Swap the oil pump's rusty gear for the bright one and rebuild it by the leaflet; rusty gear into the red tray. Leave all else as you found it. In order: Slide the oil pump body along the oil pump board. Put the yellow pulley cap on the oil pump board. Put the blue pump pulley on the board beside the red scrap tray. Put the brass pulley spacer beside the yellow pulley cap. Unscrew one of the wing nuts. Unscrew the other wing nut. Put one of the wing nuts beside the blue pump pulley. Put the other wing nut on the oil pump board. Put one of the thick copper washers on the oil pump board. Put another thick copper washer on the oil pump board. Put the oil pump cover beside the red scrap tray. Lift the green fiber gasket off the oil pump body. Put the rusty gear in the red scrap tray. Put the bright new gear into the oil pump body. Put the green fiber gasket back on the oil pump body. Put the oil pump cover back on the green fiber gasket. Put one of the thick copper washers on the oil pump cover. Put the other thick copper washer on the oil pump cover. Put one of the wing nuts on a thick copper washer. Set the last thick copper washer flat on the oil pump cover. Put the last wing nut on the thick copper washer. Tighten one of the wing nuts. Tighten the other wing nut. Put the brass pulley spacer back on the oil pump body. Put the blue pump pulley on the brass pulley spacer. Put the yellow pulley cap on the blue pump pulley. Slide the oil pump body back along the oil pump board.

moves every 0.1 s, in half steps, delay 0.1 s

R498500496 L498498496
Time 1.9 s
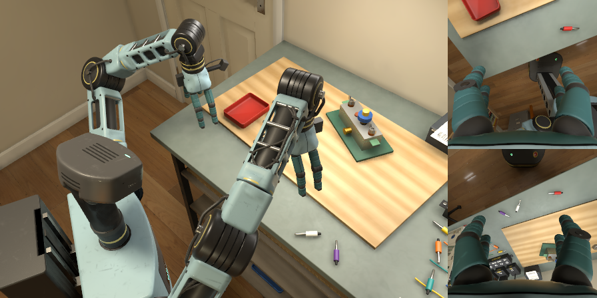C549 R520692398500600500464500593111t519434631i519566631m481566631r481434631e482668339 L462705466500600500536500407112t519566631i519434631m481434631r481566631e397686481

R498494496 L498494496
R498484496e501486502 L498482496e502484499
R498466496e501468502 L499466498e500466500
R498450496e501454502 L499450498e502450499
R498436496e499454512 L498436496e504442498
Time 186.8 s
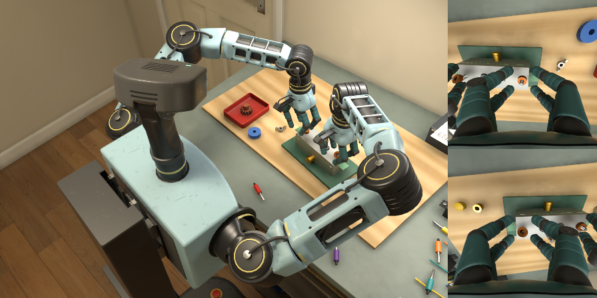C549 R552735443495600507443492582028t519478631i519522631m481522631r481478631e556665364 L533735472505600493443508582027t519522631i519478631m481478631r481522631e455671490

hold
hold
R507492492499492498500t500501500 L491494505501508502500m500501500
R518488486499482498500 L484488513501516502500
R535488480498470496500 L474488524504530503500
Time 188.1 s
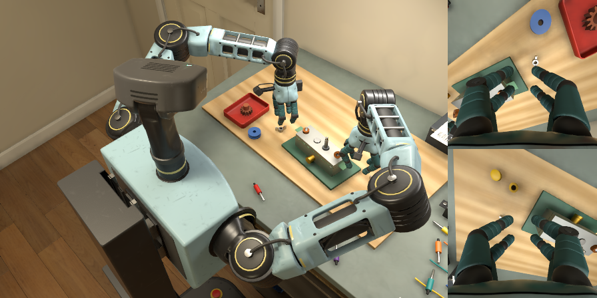C549 R569737434497600502411497546027t519479631i519522631m481522631r481478631e559669358 L521737484500600497489503599027t519522631i519478631m481479631r481522631e446673495

R552556469497454495500 L462558540504544500500e476520515
R541556475499462494500 L468558530504536500500
R528548481500474496500 L479550520503526501500
R512532489 L488532508
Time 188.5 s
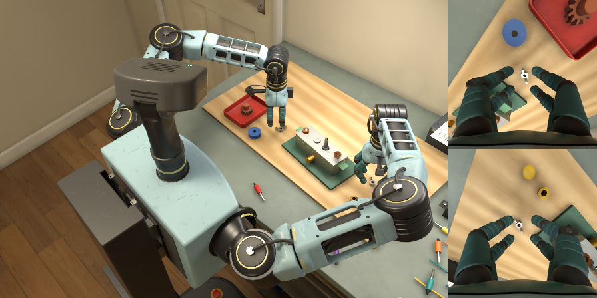C549 R577747430500600500402500522027t519479631i519522631m481522631r481478631e561674356 L515747491500600499513501599027t519522631i519478631m481479631r481522631e441676498

L493516504
hold
R499500498
hold
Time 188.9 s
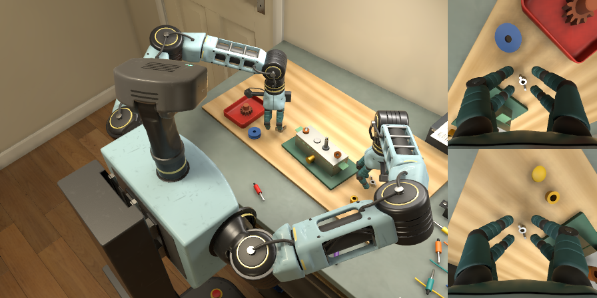C549 R579750429500600501402500518027t519479631i519522631m481522631r481478631e562676355 L514750492500600500517501599027t519522631i519478631m481479631r481522631e440678498

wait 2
R497514499 L500514500502502499500
R497528499500498500500 L501528502
R499538498 L501538502
R499536498 L501534502
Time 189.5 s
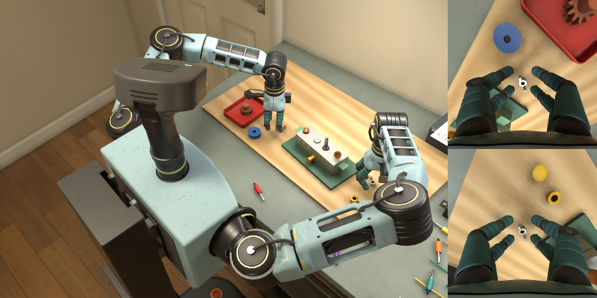C549 R579752429500600500402500518027t519479631i519522631m481522631r481478631e562677356 L515752492500600500518500598027t519522631i519478631m481479631r481522631e440679499

R499526498500500500500 L499524498
hold
hold
Rt500504500i500495500m500495500r500504500 Lt500495500i500505500m500505500r500495500
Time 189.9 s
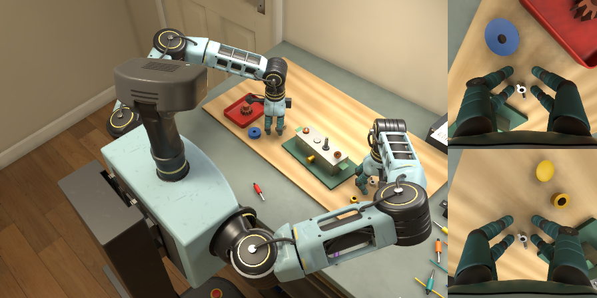C549 R579757429500600500402500518027t519479631i519522631m481522631r481478631e562679357 L515757492500600500518500598027t519522631i519478631m481479631r481522631e441681499

hold
Rt500505500i500495500m500495500r500504500 Lt500495500i500505500m500505500r500495500
Rt500504500i500495500m500495500r500504500 Lt500495500i500505500m500505500r500495500
Rt500504500i500495500m500495500r500504500 Lt500495500i500505500m500505500r500495500
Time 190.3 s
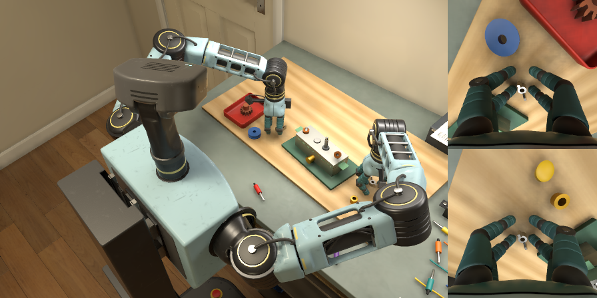C549 R579757429500600500402500518018t519483631i519517631m481518631r481482631e562679357 L515757492500600500518500598018t519517631i519483631m481483631r481518631e441681499

Rt500505500i500495500m500495500r500504500 Lt500495500i500505500m500505500r500495500
Rt500504500i500495500m500494500r500504500 Lt500495500i500505500m500499500r500499500
Rt500505500i500495500m500500499r500499500 Lt500495500i500505500m500499500r500500499
Rt500505500i500495500m500500499r500499500 Lt500495500i500505500
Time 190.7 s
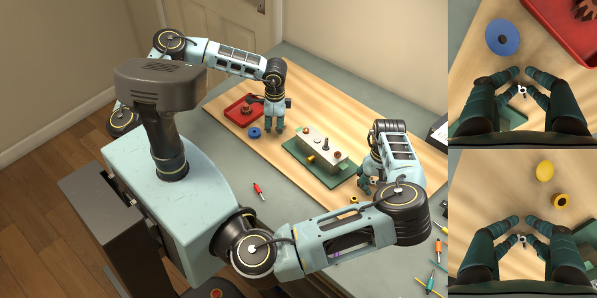C549 R579757429500600500402500518007t519488631i519512631m481514632r481485631e562679357 L515757492500600500518500598006t519511631i519488631m481486632r481515632e441681499

Rt500505500i500495500 Lt500495500i500505500
Rt500505500i500495500 Lt500499500i500501500m500502500r500499500
Rt500501499i500497498m500495498r500506498 Lt500497498i500505497m500507497r500494498
Rt500504497i500491495m500489496r500511496 Lt500494496i500510494m500513495r500488496
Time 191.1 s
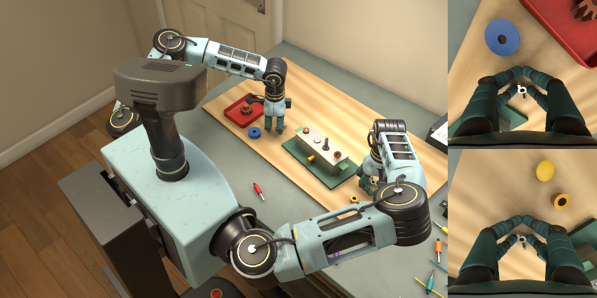C549 R579757429500600500402500518000t519493631i519507632m481514631r481483631e562679357 L515757492500600500518500598000t519506632i519492631m481485632r481515631e441681499

R497494499t500501498i500496497m500495498r500506498 L499494498t500490494i500515492m500517492r500484493
R497488499 L499488498t500497499i500505498m500507498r500493498
R496478497i500498499 L499478498t500499500i500502499m500504499r500496499
R496468497500498500500 L499468498499502498500t500499500i500502499
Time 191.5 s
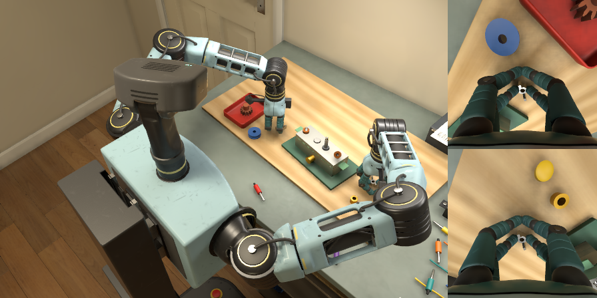C549 R579756429500600500402500518000t519493630i519506630m481513631r481485631e562679357 L515756492500600500518500598000t519505630i519494630m481487631r481514631e441681499

R488448504500490500500 L507450492499512498500t500499499i500502499
R480434513500478500500e491470509 L517434485500522500500
R470424520500468500500 L526424476500532500500
R463426524500460500500 L531424473502538499500
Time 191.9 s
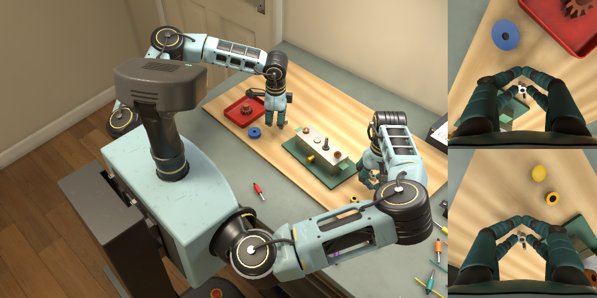C549 R577749430500600500401500513000t519493630i519506630m481513631r481485631e562676356 L516749491500600500523500597000t519506630i519493630m481486631r481515631e441678498

R461436525498458501500 L534436469500542500500
R459448525498456501500 L536448470500544500500
R459460525500456500500 L535462468500544500500t500498499i500503499
R459470525500456500500m500495499 L535470471500544500500
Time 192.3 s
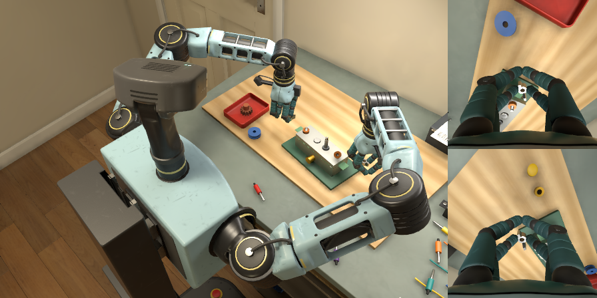C549 R571738434500600500401500489000t519493630i519506630m481513631r481485631e560671359 L522737487500600500545500589000t519506630i519493630m481486631r481515631e446674496

R459476525500458500500 L534476469502544499500
R459478525500458500500 L534478469502544499500t500498500
R459482525500456500500 L535484468500544500500
R460488523500458500500m500495498 L535488471500542500500
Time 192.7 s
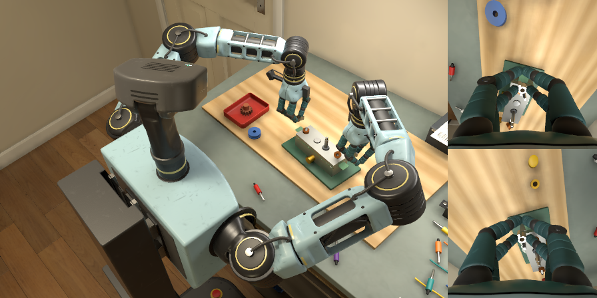C549 R564733439500600500408500461000t519493630i519506630m481513631r481485631e558669363 L529733481500600500569500572000t519506630i519493630m481486631r481515631e454673491

R469502518500466500500 L527502477500532500500t500498499
R477516512500476500500 L519514484502522499500
R488516506 L508516489501512497500
hold
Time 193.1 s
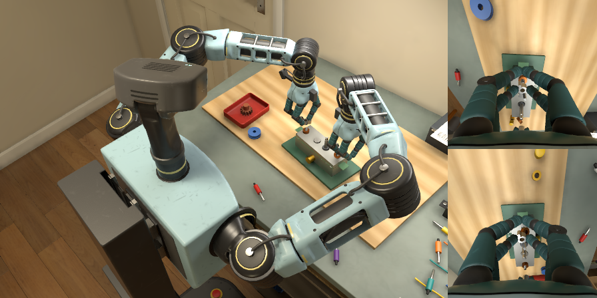C549 R559733442500600500417500445000t519493630i519506630m481513631r481485631e557670366 L534733478500600500581500559000t519506630i519493630m481486631r481515631e458674489

hold
L497498499500500500500
hold
hold
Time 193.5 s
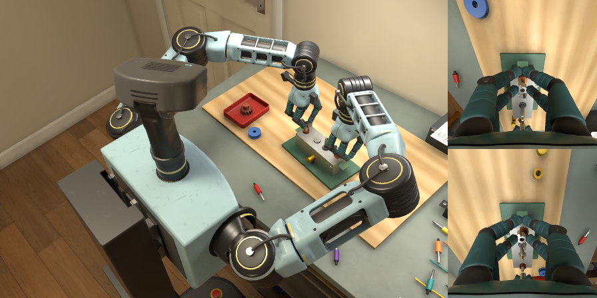C549 R558734442500600500418500443000t519493630i519506630m481513631r481485631e557670366 L534734477500600500582499557000t519506630i519493630m481486631r481515631e458675489

L499500498
hold
hold
R497502499 L499502498
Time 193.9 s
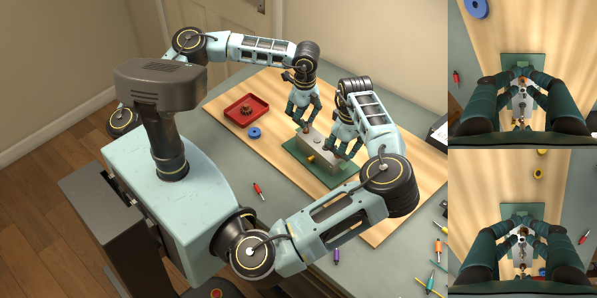C549 R558734442500600500418500443000t519493630i519506630m481513631r481485631e557670366 L534734477500600500582500557000t519506630i519493630m481486631r481515631e458675489

R497506499501500502500 L500506500
R497512499 L500510500500498500500
R497514499 L500512500
R497516499 L499512498
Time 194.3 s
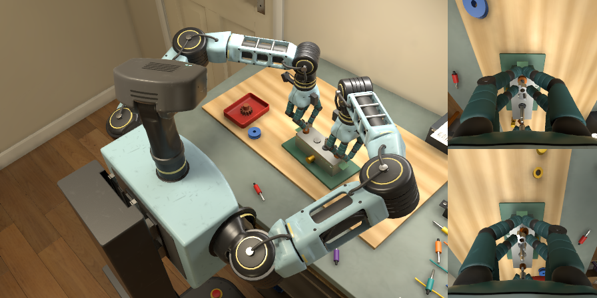C549 R558735443500600500418500443000t519493630i519506630m481513631r481485631e557671366 L534735477500600500582500557000t519506630i519493630m481486631r481515631e458675489

R497516499 L497512499
Rt500499500i500501499m500498499r500503499 L497508499t500501500i500500499m500503499r500497499
Rt500492501i500508501m500503500r500498500 Lt500508501i500493501m500497500r500502500
Rt500487501i500514501m500509501r500493501 Lt500514501i500487501m500493500r500506500
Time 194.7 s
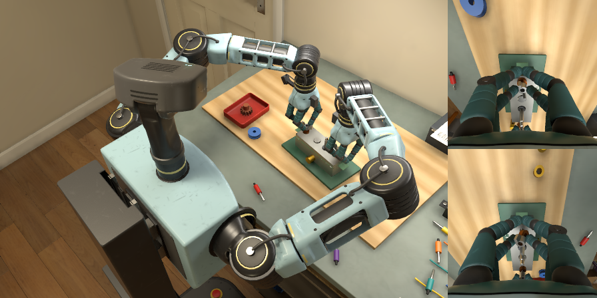C549 R558737443499600500418500443000t519493630i519507630m481512630r481486630e558672366 L534737477500600500582500558000t519506630i519493630m481486631r481515631e459676489

Rt500488501i500513501m500509501 Lt500513500i500487501m500493500r500507500
Rr500495500 Lt500508500
Rr500497500
Ri500502500
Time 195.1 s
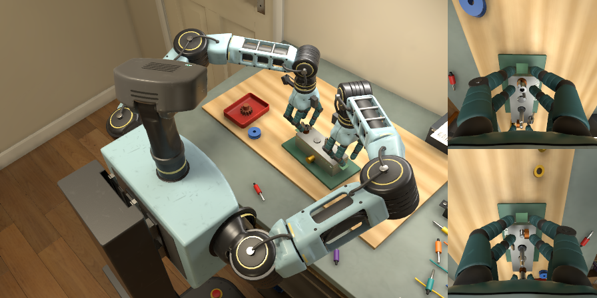C549 R558738443499600500418500443024t519479631i519520631m481520631r481480631e558672366 L534737477500600500582500558024t519520631i519480631m481479631r481521631e459676489

hold
R499488498 L499488498
R499474498 L499474498
R499460498 L496462497
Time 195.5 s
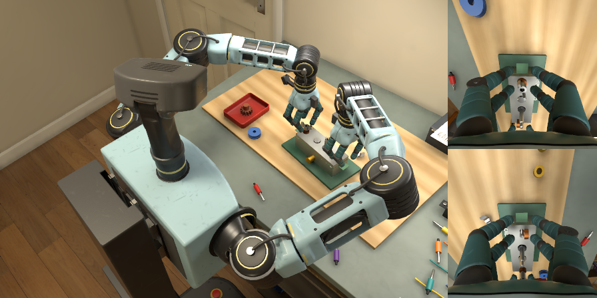C549 R558737443500600500418500443026t519479631i519521631m481521631r481479631e558672366 L534737477500600500582500558026t519521631i519479631m481478631r481522631e459676489

R496456497 L496458497
R497466499 L497466499
R497480499
hold
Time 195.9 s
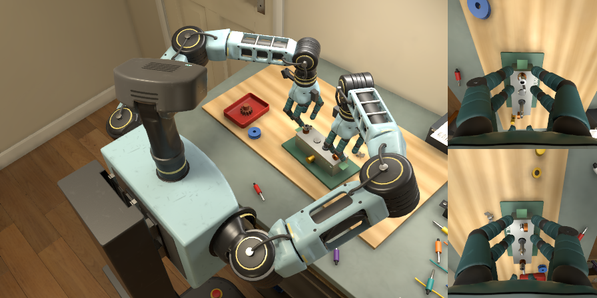C549 R558730443500600500418500443026t519479631i519521631m481521631r481479631e557669366 L534730477500600500582500558026t519521631i519478631m481478631r481522631e458673489

R499498498 L499498498
hold
hold
hold
R494500496504490491500t500498500i500502500m500502500r500498500
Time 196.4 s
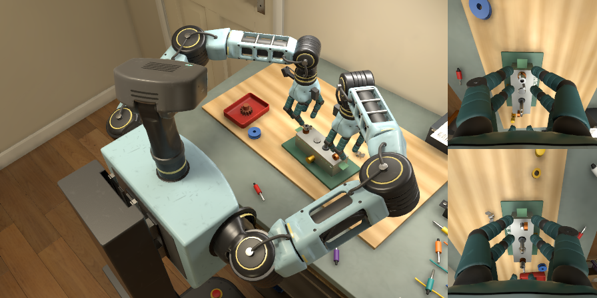C549 R558730443499600500418500443026t519479631i519522631m481521631r481479631e557669366 L534730477500600500582500558026t519521631i519478631m481478631r481522631e458673489

R490500494507478483500
R486500491510470477500i500501500r500499500
R486500489511466474500e501480475
R484502490511464474500
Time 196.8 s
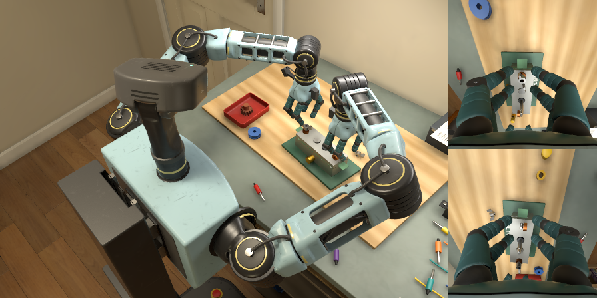C549 R557730442507600504424508436030t519477631i519523631m481523631r481477631e557668364 L534730477500600500582500558026t519521631i519478631m481478631r481522631e458673489

R485500492510462472500
R485502492508462471500
R485500492508462471500
R486502494507464470500
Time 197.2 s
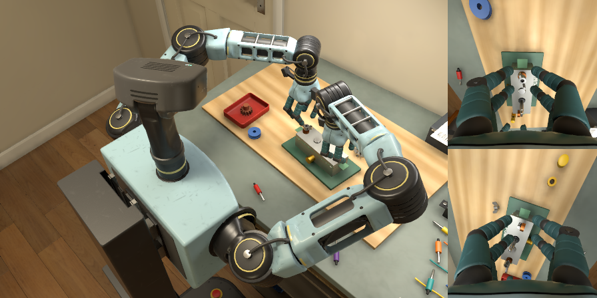C549 R555731441521597513442523422030t519477631i519523631m481523631r481477631e557664359 L534730477500600500582500558026t519521631i519478631m481478631r481522631e458673489

R486502494506464468500
R487502496503464467500
R487502496503464467500
R488502495501466466500
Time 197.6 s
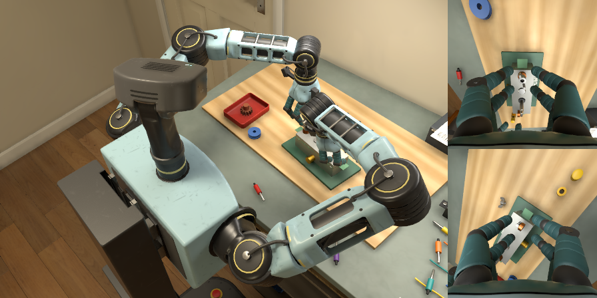C549 R553731440537590524469536412030t519477631i519523631m481523631r481477631e557662357 L534730477500600500582500558026t519521631i519478631m481478631r481522631e458673489

R488502495500466464500
R489502497499468462500
R488504499499468462500e487482514
R488504499497470463500
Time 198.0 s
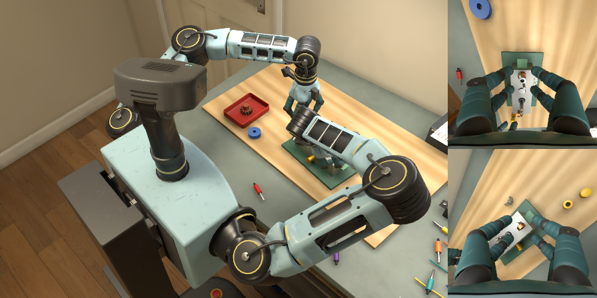C549 R552731440548582532492540409030t519477631i519523631m481523631r481477631e556660357 L534730477500600500582500558026t519521631i519478631m481478631r481522631e458673489

R490504498497472463500
R490504498494474462500
R491506500494474462500
R492506502492476463500
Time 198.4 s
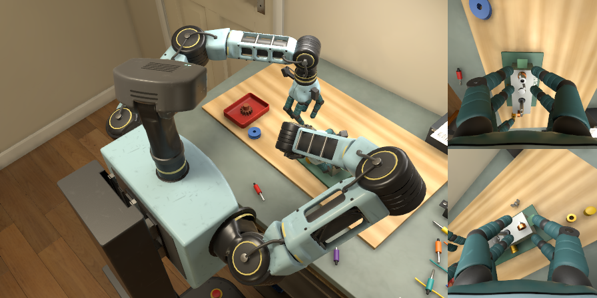C549 R551732440558571539516537409030t519477631i519523631m481523631r481477631e553657360 L534730477500600500582500558026t519521631i519478631m481478631r481522631e458673489

R494506501493478465500
R494506501493480465500
R494506501493482465500
R494506501493484468500
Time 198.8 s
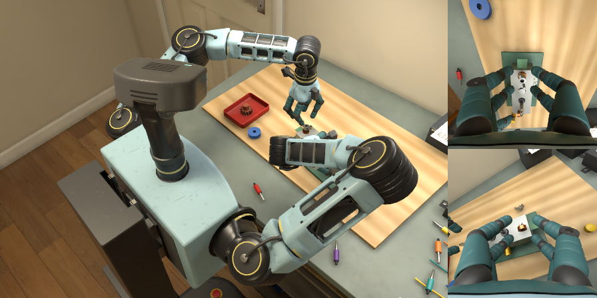C549 R550733441566559545536528411030t519477631i519523631m481523631r481477631e551656365 L534730477500600500582500558026t519521631i519478631m481478631r481522631e458673489

R494506501492486471500
R496506500492488475500
R498504501493490477500
R498504501494492479500e480498531
